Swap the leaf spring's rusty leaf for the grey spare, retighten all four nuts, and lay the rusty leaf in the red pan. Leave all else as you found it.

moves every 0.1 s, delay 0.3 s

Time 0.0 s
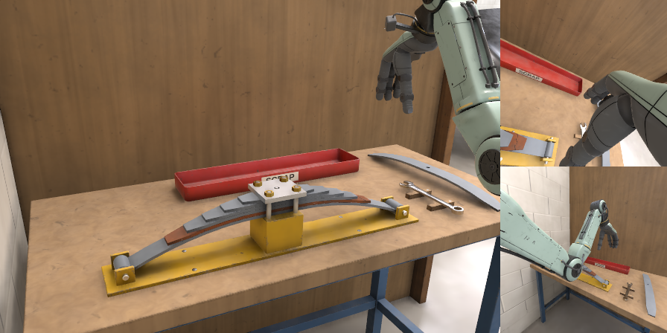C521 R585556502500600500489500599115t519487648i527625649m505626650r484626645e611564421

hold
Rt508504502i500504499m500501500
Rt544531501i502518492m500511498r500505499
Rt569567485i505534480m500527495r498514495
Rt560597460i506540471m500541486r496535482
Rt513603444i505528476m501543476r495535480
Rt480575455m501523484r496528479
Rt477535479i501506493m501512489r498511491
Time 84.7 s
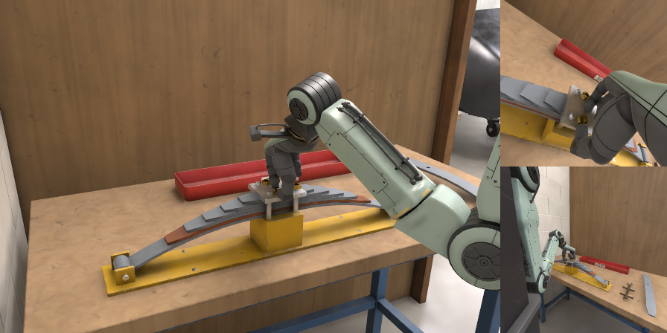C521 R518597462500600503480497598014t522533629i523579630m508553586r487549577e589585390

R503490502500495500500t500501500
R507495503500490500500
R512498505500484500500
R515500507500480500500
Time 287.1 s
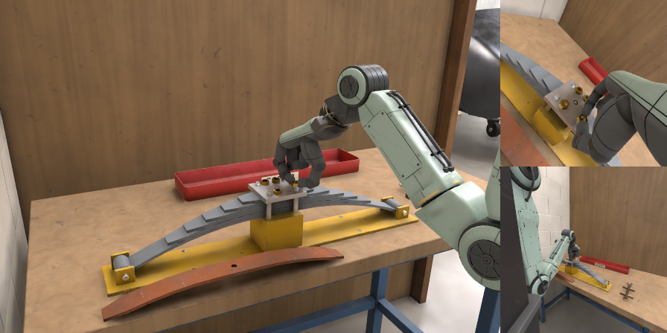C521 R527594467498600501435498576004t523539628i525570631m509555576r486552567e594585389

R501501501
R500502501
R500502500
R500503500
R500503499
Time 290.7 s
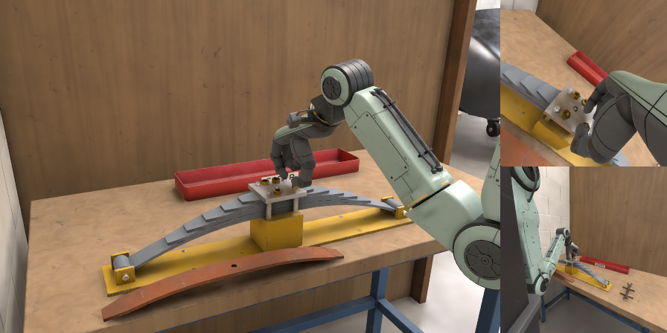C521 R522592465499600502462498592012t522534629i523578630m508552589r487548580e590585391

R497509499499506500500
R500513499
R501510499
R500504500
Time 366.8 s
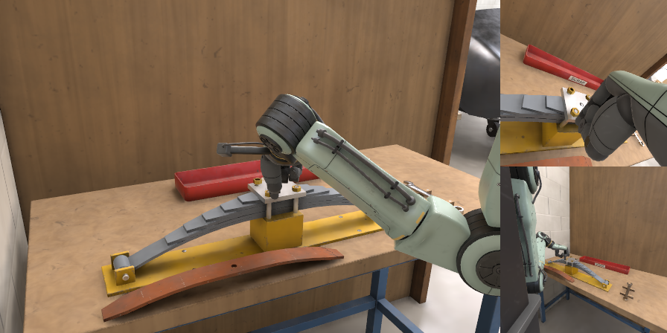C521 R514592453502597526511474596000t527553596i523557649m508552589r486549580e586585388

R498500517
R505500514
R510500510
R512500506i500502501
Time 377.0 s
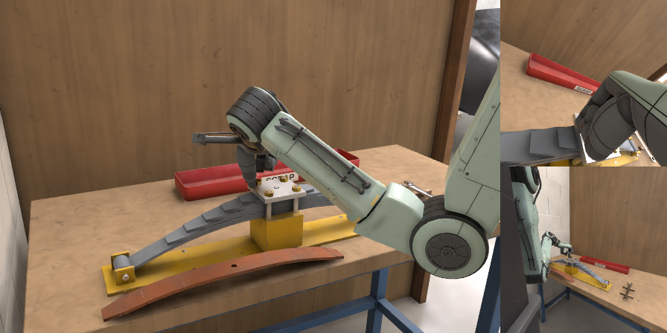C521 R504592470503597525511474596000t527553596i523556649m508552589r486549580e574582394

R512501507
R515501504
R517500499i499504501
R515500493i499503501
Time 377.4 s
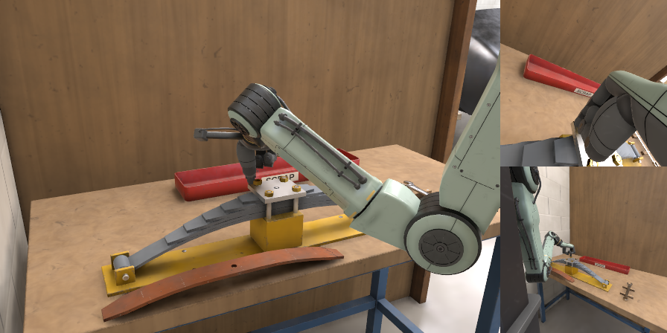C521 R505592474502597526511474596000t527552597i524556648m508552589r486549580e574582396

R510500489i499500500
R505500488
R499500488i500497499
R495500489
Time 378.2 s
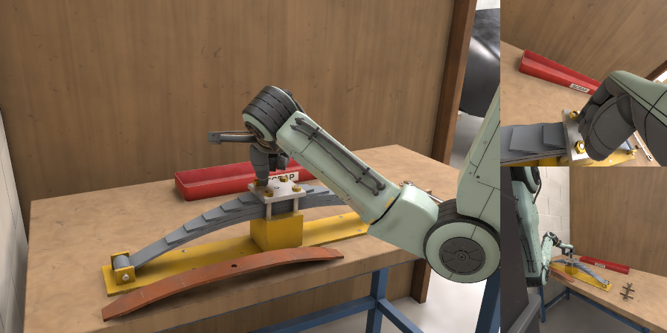C521 R510592468503597526511474596000t527553596i523561650m508552589r486549580e579583392

R487501512i500499500
R498500514i500498499
R506499513i500501500
R509499510
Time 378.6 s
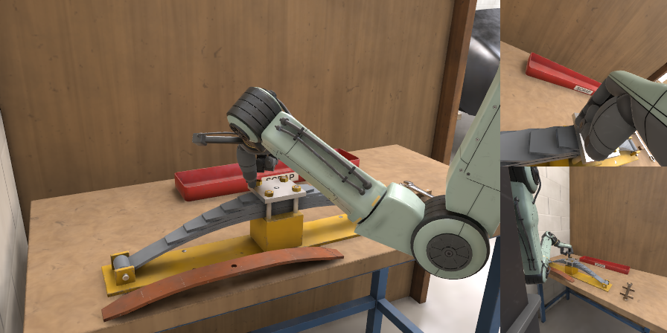C521 R503592470503597526511474596000t527553596i523556649m508552589r486549580e574582394

R512499507i500502501
R515500504i499502501
R517500499i499502501
R516500494i499500500
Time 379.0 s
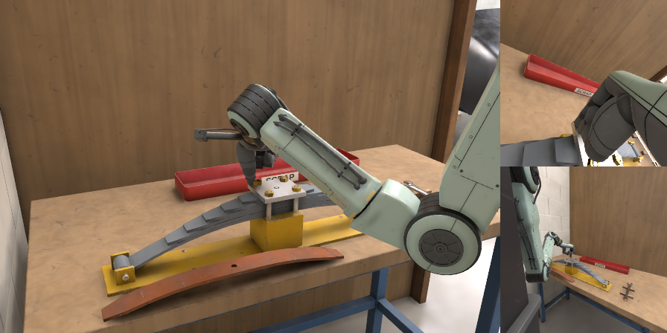C521 R505592474502597525511474596000t527552597i524555648m508552589r486549580e574582396

R510499490
R505500488i500497499
R499500488i500497499
R495501489i500496499
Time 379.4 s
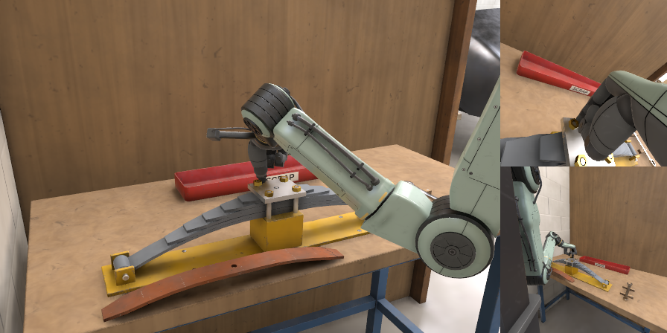C521 R511592473502597525511474596000t527553596i523560650m508552589r486549580e579583394

R491501490
R487500493i500496499
R484500499
R484500506
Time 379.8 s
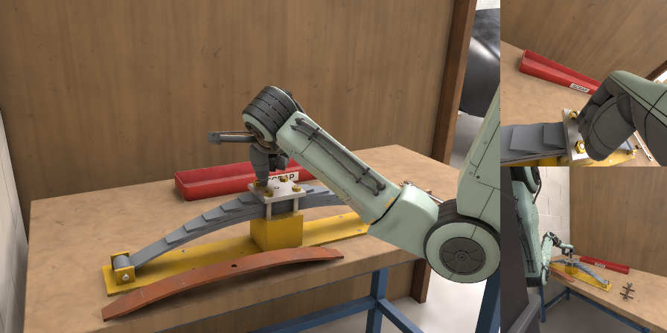C521 R510592468503597526511474596000t527553596i523557649m508552589r486549580e579583392

R491500511i500501500
R499500514
R505500513i500502501
R508500510
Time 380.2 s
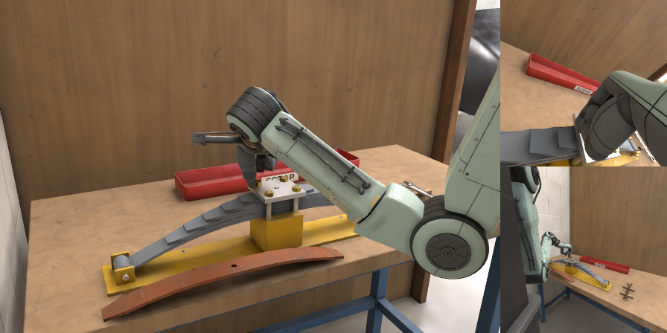C521 R504592470503597525511474596000t527553596i523556648m508552589r486549580e574582394

R511500507
R515500504i498507502
R517500500
R515500494i499500500
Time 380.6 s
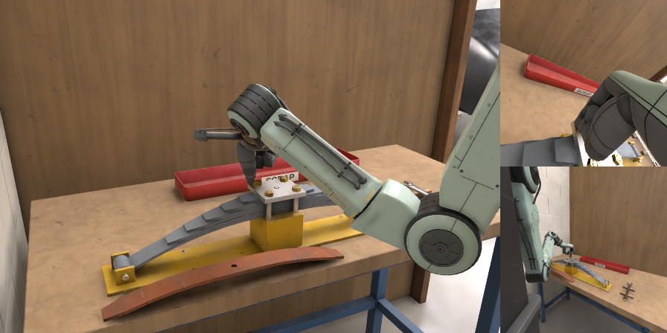C521 R505592474502597526511474596000t527553596i524555648m508552589r486549580e574582396

R512500490
R509500489
R506500492i500497499
R504501495
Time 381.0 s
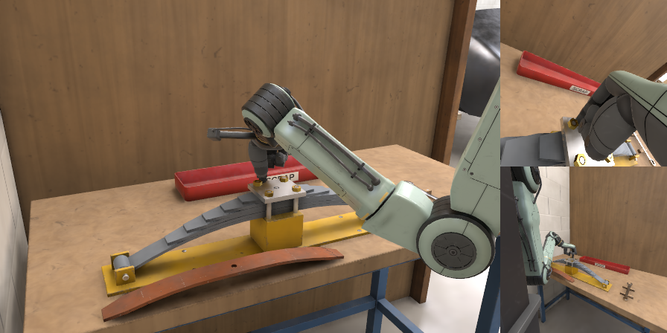C521 R511592473502597525511474596000t527553596i523561650m508552589r486549580e579583394

R502500497i500498499
hold
R500500500
Ri500499500
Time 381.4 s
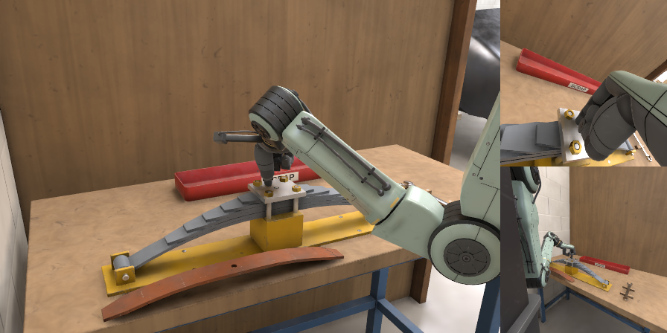C521 R513592470502597526511474596000t527553596i523558649m508552589r486549580e582584392

Ri500498500
R499500500i500499500
R494500497
R488500494i500501500
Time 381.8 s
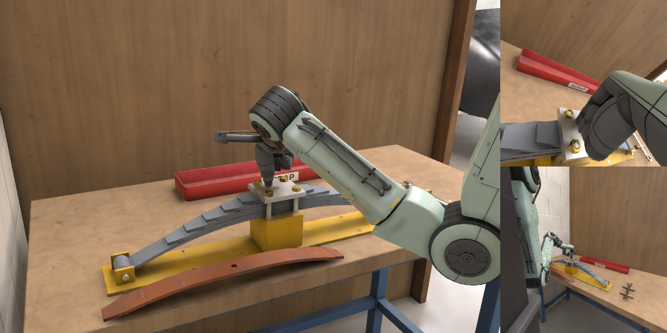C521 R513592470503597526511474596000t527553596i523557649m508552589r486549580e582584392

R486500494
R486500495
R485500500i500502501
R486500506
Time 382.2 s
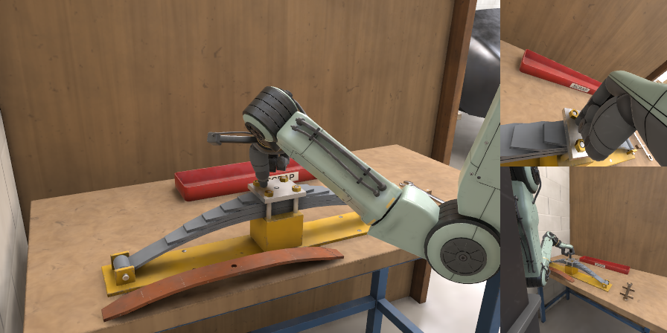C521 R509592468503597526511474596000t527553596i523556648m508552589r486549580e579583393

R492500510
R499500513
R505500513
R509500511i499504501
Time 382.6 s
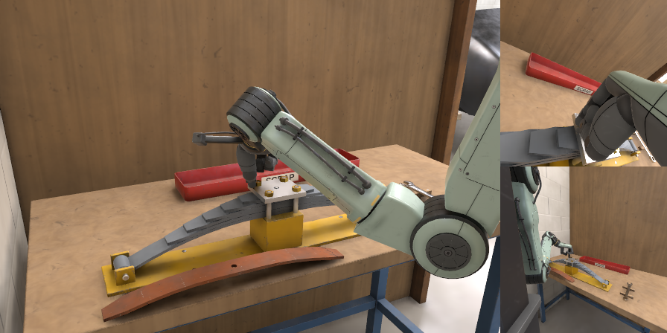C521 R504592470503597525511474596000t527553596i524556648m508552589r486549580e574582394

R512500508i499503501
R515500504
R516501499i499502501
R514500494
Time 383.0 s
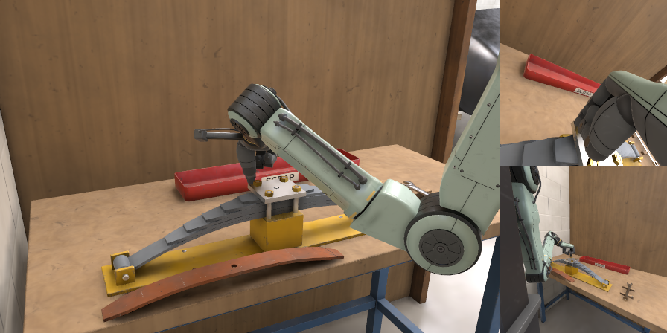C521 R505592474502597526511474596000t527553597i524557649m508552589r486549580e574582396

R509499491i500497499
R505500488
R502501485i500497499
R499501483
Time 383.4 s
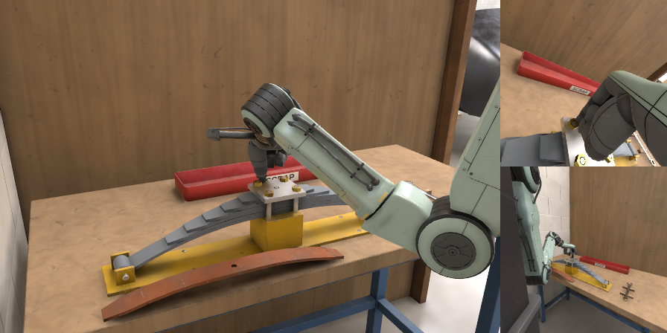C521 R511592473502597526511474596000t527553596i523560650m508552589r486549580e579583394

R492500486i500498499
R485500493
R482500501i500501500
R483500508
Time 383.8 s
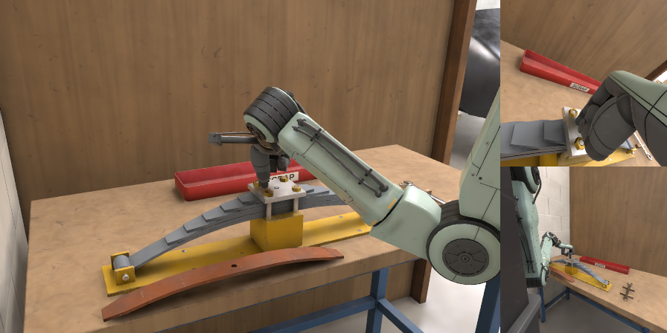C521 R510592467502597526511474596000t527553596i523557649m508552589r486549580e580584392

R490500514
R498500516
R506500514
R510500510
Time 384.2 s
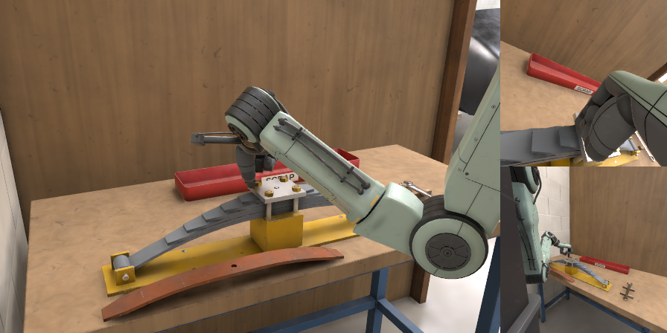C521 R503592470503597525511474596000t527552597i523556648m508552589r486549580e574582395

R513500506i499502501
R515500503i499503501
R516501499i499502501
R514501494
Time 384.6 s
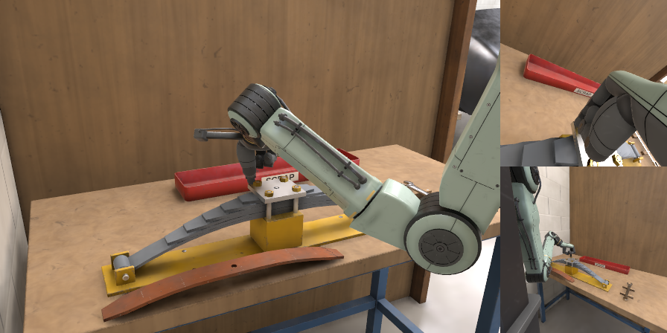C521 R505592474502597526511474596000t527552597i524557649m508552589r486549580e574582396

R511500490i500497499
R507501488i500497499
R502500486i500498499
R497500484
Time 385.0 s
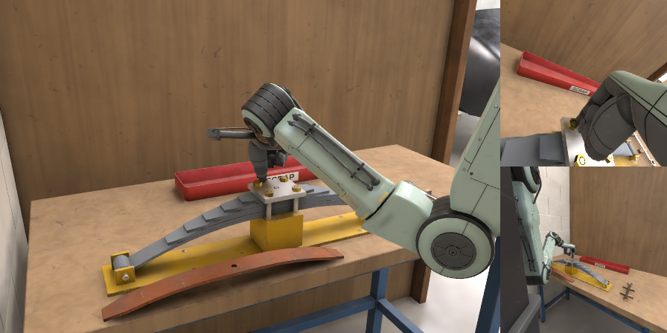C521 R511592473502597525511474596000t527553596i523559649m508552589r486549580e579583394

R490500487
R484500493i500502501
R482500501
R483500508
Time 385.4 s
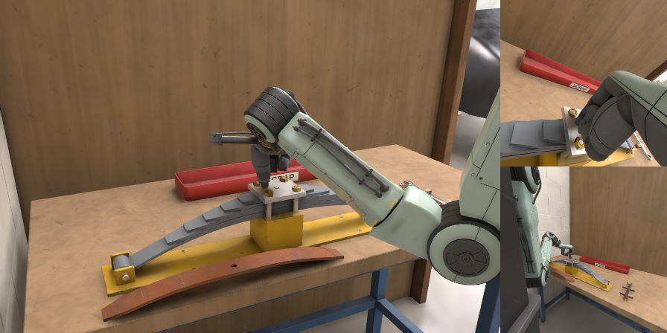C521 R510592467502597526511474596000t527552597i523556648m508552589r486549580e580584392

R490500514i500501500
R498500517
R506500514
R510500510
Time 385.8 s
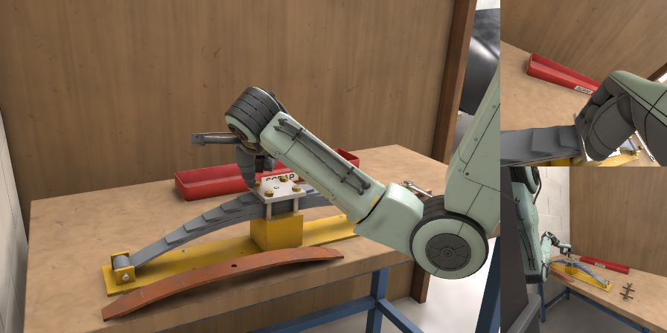C521 R503592469503597525511474596000t527553596i523558649m508552589r486549580e574582395

R513500507i499502501
R515500503i499503501
R516500498
R514500494
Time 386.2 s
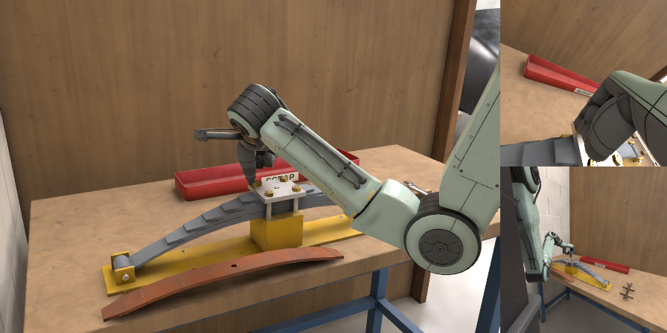C521 R505592474502597526511474596000t527552597i524557649m508552589r486549580e574582396

R510500491
R508501489
R506500491i500497499
R505501494
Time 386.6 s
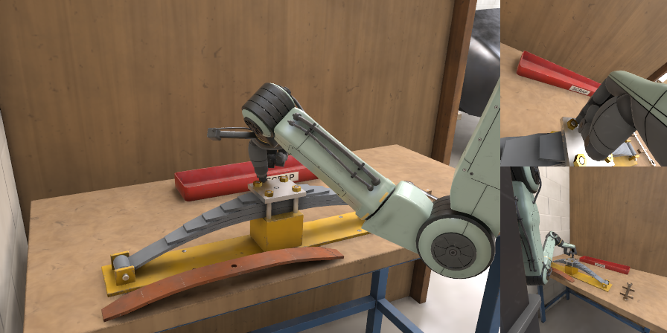C521 R511592473502597525511474596000t527553596i523560650m508552589r486549580e579583394

R503500497i500499500
hold
hold
hold
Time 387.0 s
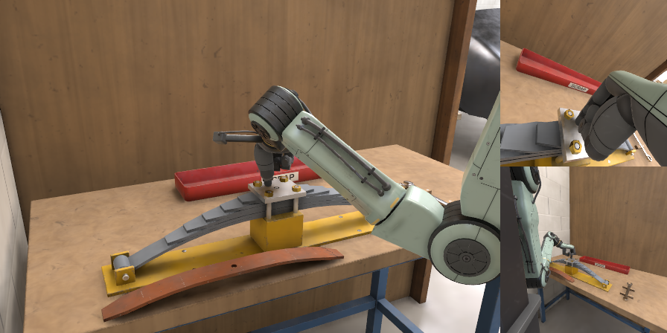C521 R513592470502597526511474596000t527553596i523557649m508552589r486549580e582584392

R500492501
R500483500
R500481500
R500484500
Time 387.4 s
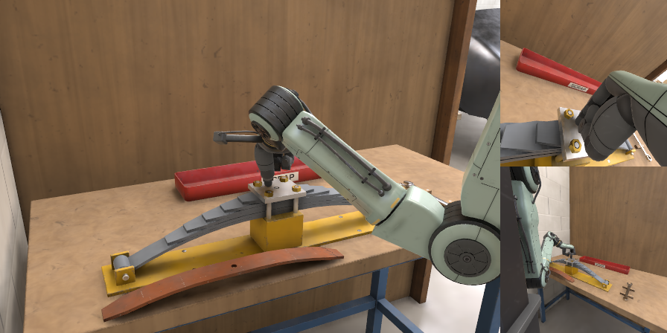C521 R513591470503597526511474596000t527553596i523557649m508552589r486549580e581584392

R500491500
R500497500
hold
hold
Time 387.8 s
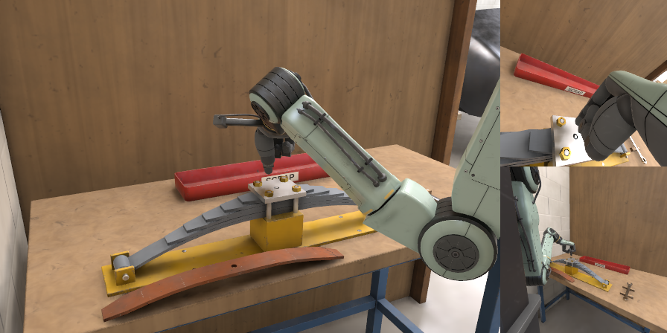C521 R513584470503597525511474596000t527553596i523557649m508552589r486549580e578583394

Rt500500502i500504501m500500501
Rt499498521i499515504m500501514
Rt496478545i501543505m499517540
Rt493451549i503553502m499544554
Rt494439529i505550497m501568543
Rt497458508i507531495m502549519
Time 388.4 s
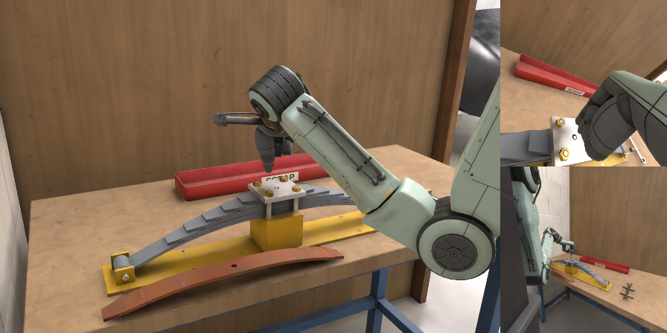C521 R513584470503597526511474596000t526553609i523566651m508552599r486549580e578583394

Rt499480498i505518496m501528502
Rt500492498m501512499
hold
hold
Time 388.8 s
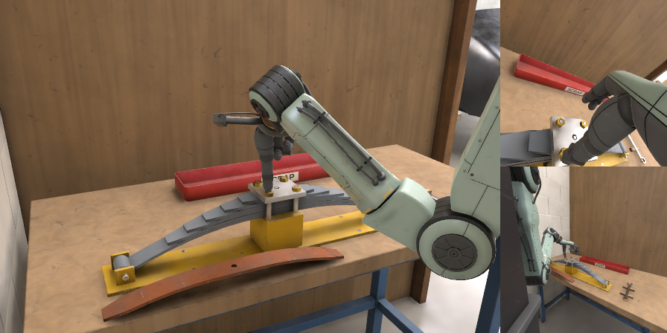C521 R513584470503597525511474596106t520493649i529619651m508616650r486549580e578583394

hold
hold
R501493501t500508501i500494501m500496500
R503487502t500511501i500491501m500492500
R509489504499502500500t500513501i500489501m500490501
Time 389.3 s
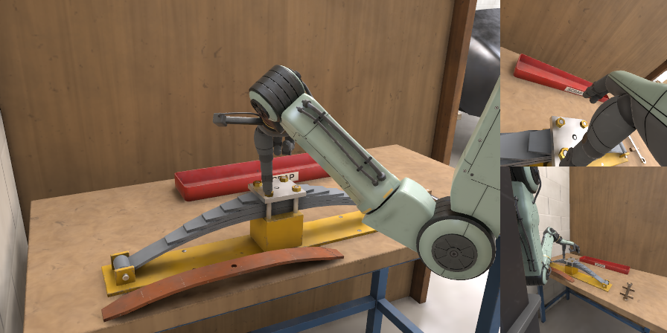C521 R513584470503597526511474596115t520487647i530626649m509625649r486549580e578583394

R517495508499505500500t499511500i500490500m500489500
R529499515499509500500t499511500i500490500m500489500
R541501520498511500500t500511500i500490500m500489500
R547502523497513500500t500511500i500490500m500489500
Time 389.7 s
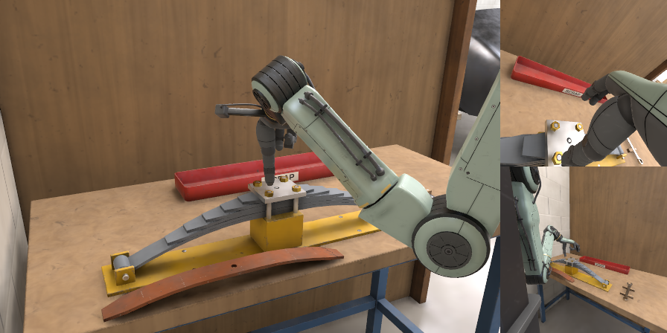C521 R516580471503597525513475596097t520500649i530614650m508616650r486549580e577583395

R549502524498514500500t500511500i500490500m500489500
R546506523498513500500t500510500i500490500m500489500
R542510521498512500500t500510500i500489500m500489500
R541513520499512500500t500509500i500489500m500489500
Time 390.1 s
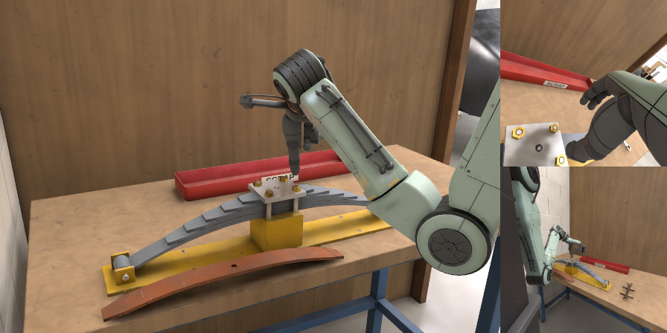C521 R534581480506598520530479593070t519513649i530601650m508602650r486549580e581583398

R544515521499512500500t500509500i500489500m500489500
R549516524498513501500t500508500i500494500m500495500
R553518527498515501500t500502500i500495500m500495500
R555519528499516501500t500503500
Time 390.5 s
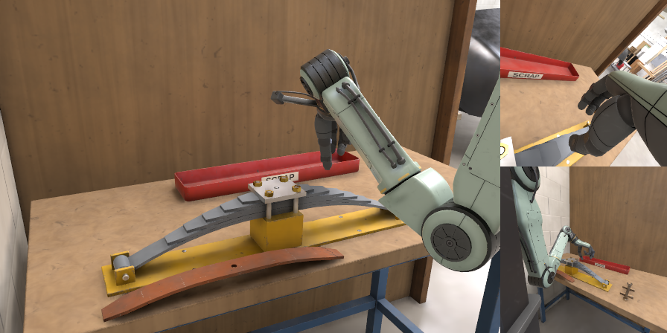C521 R554585490508598516547482587044t519525649i530588650m508588650r486549580e585584399

R555520527499515501500t500502499i500496499
R555520527499515501500t500501500i500499500
R555521527499515501500t500501500
R555521527499515501500
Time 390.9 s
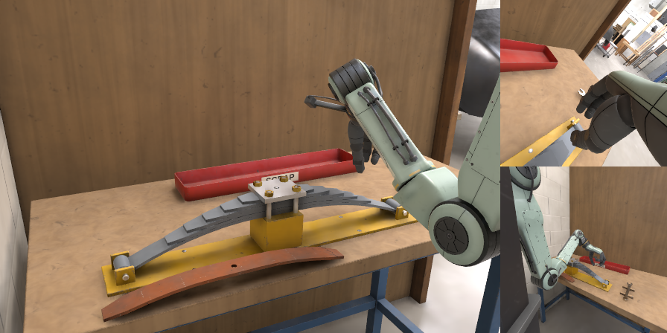C521 R577594501509599510565487574032t519530649i530581650m508582650r486549580e588583403

R555521527499515501500
R553520526499515501500
R549518524500514501500
R539515520500511501500
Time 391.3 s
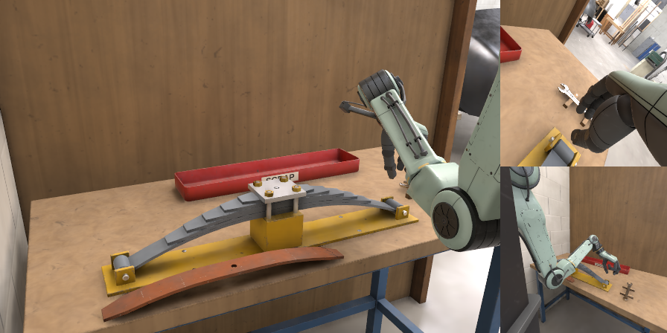C521 R601603513508600505581491558030t519532649i530581650m508581650r486549580e592581413

R529514515500508501500
R517516509500505500500
R508516504
R502510502501501499500
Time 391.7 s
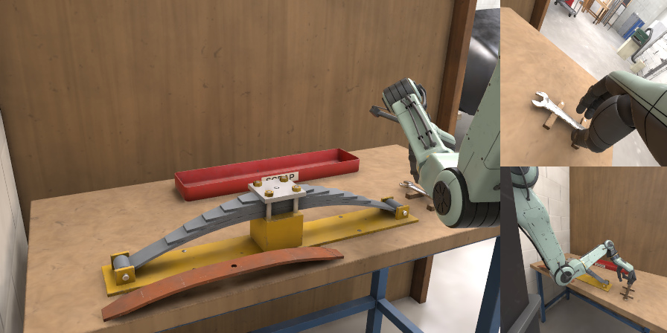C521 R621611522505600502591494542030t519532649i530581650m508581650r486549580e596578423

R500503500
hold
R500500500
hold
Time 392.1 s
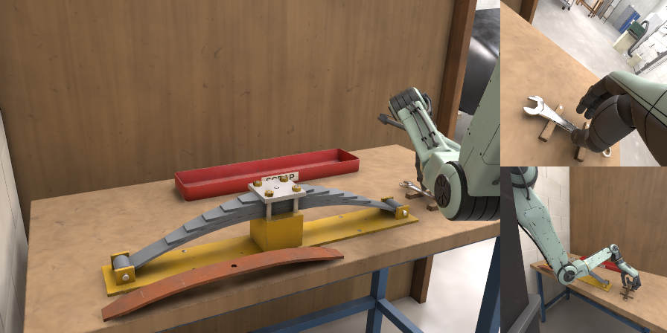C521 R624616524506600502592494539030t519532649i530581650m508581650r486549580e596578423

R499505500
R499509500
R499514500
R500516500
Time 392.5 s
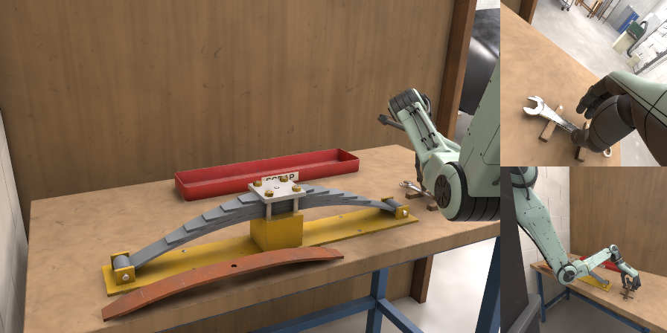C521 R624617524506600502592494539030t519532649i530581650m508581650r486549580e596578423

R500515499500499500500
R500510499
R500505500
R500501500
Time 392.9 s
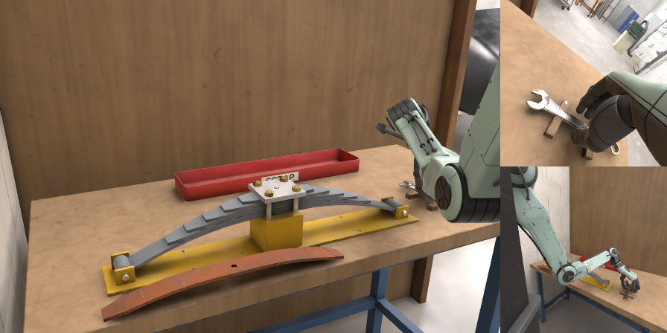C521 R624623524506600502592494539030t519532649i530581650m508581650r486549580e596578422

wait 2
Rt500503500i500495500m500497500
Rt500505500i500494500m500495500
Ri500493500m500495500
Rt500504500i500493499m500495500
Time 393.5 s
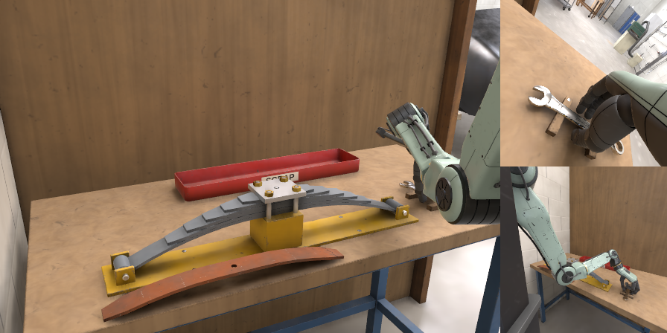C521 R624625524506600502592494539030t519532649i530581650m508581650r486549580e596578421

Rt500504500i500493499m500495500
Rt500504500i500499500m500495500
Rt500499500m500495500
Rt500501500i500499500m500499500
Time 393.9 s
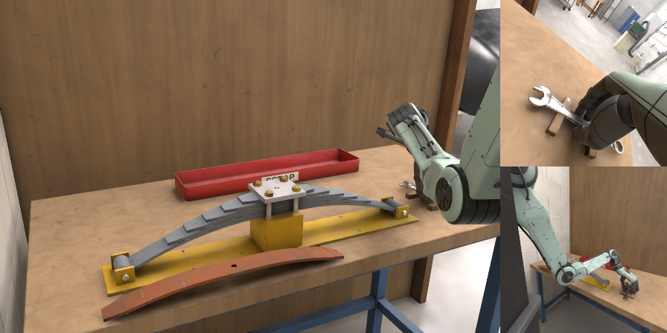C521 R624625524506600502592494539018t520537649i531572650m508575650r486549580e596578421

Rt501510497i499493498m499496498r500500499
Rt502521494i499489497m499492496r500500496
Rt503527490i498487495m499489494
Rr500500496
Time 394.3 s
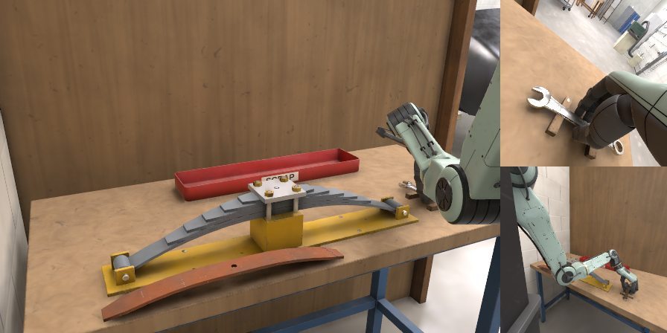C521 R624625524506600502592494539016t519537649i531572650m508571650r486549580e596578421

Ri497487495m499488495r500500497
Rr500500497
Rt502525491i498486495r500501497
hold
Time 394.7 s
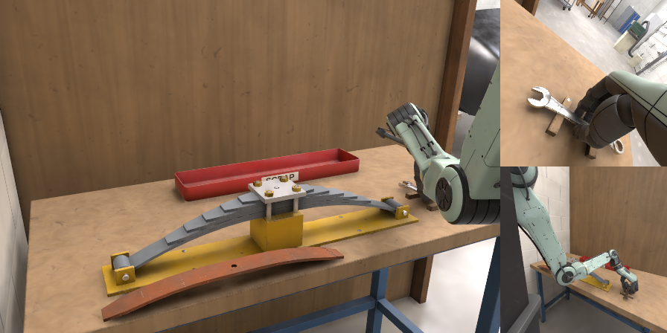C521 R624625524506600502592494539012t520540648i531571650m508571649r486549575e596578421

Rr500501497
hold
Rr500501497
hold
